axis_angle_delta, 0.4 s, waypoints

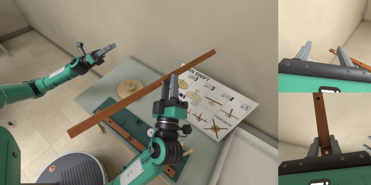R 696 1 473, 53 78 34, -16 49 -86, 30. L 616 356 391, 84 -22 49, -48 -73 50, 70. Base. Camera 477 -186 779, 29 50 -82, 89 -45 4

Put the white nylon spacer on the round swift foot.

right position: 0.0 0.0 0.1; rotation: 0.72 0.25 0.64 0.1; gripper: 0.0
left position: 2.5 -18.8 -6.0; rotation: 0.33 0.19 -0.93 29.6
base: 0.0 0.0 0.0
